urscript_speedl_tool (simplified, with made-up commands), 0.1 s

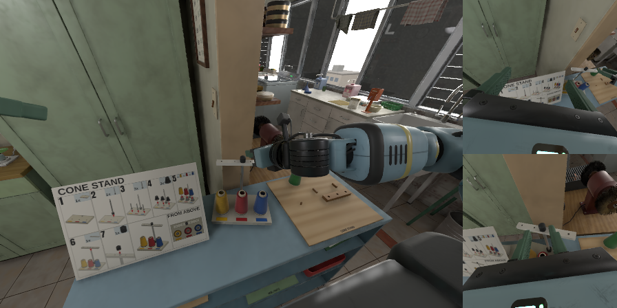R 75 275 415, -37 48 80, 91 0 42, 35. L -341 71 224, 9 53 84, 99 5 -14, 110. Base. Head -17 34. Camera 602, 0 56 83, 100 0 0

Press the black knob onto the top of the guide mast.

halt
